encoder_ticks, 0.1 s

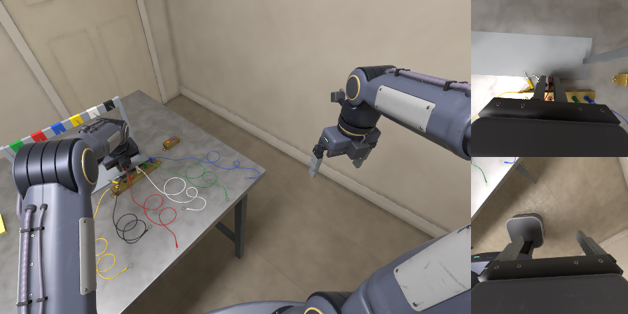R joints 9 2 -5 103 -20 71 -8, 366 -358 1069, 0 0 -100, 0 -100 0, 110. L joints -14 66 -24 57 -14 44 40, 697 209 867, 29 18 -94, 47 -88 -2, 15. Torso joints 528. Camera 50 -21 1540, 65 -17 -74, -26 -97 0
2152,2071,1995,3225,1816,2853,1961,110,1892,2798,1775,2699,1892,2553,2500,15,528

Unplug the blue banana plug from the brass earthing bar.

2152,2071,1995,3225,1816,2853,1961,110,1885,2789,1773,2689,1898,2578,2512,15,528
